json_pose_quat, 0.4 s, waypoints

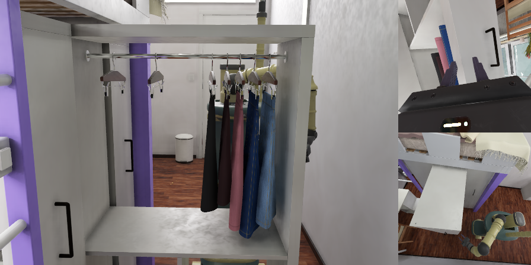R 484 215 953, 71 -58 -40, 63 78 -1, 37. Camera 1953 -124 1381, -98 -3 -20, -3 100 1
{"arm": {"position": [0.484, 0.215, 0.953], "rotation": [0.514, 0.276, 0.791, -0.184], "gripper": 0.037}}

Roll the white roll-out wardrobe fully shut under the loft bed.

{"arm": {"position": [0.641, 0.253, 0.973], "rotation": [0.464, 0.342, 0.794, -0.192]}}
